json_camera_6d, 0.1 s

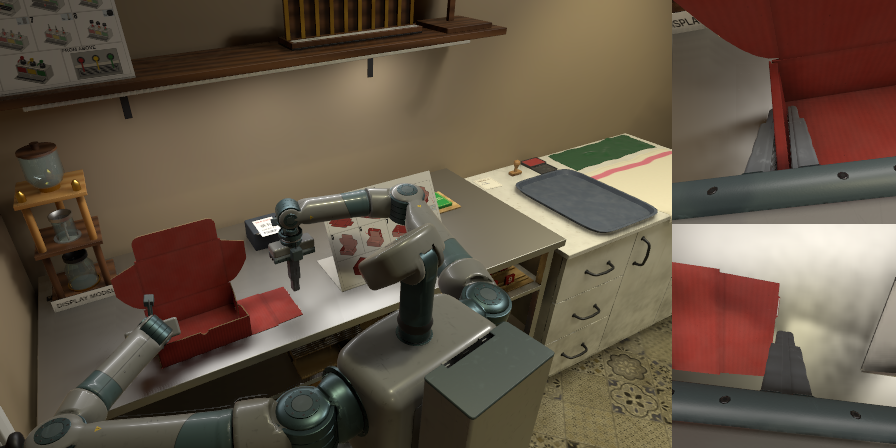R -126 191 1541, 3 85 52, 89 -26 38, 0. L -519 311 1415, -34 20 92, 89 -26 38, 12. Base. Camera 1871, -3 -85 -52
{"right": {"position": [-0.126, 0.191, 1.541], "rotation": [-0.461, -0.454, 0.762, 0.887, -0.263, 0.380], "gripper": 0.000}, "left": {"position": [-0.519, 0.311, 1.415], "rotation": [-0.316, -0.945, 0.091, 0.887, -0.260, 0.383], "gripper": 0.012}, "base": [0.000, 0.000, 0.000]}

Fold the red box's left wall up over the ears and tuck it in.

{"right": {"position": [-0.126, 0.190, 1.544], "rotation": [-0.469, -0.450, 0.760, 0.883, -0.268, 0.386], "gripper": 0.000}, "left": {"position": [-0.524, 0.320, 1.422], "rotation": [-0.304, -0.952, 0.041, 0.882, -0.264, 0.391], "gripper": 0.012}, "base": [0.000, 0.000, 0.000]}
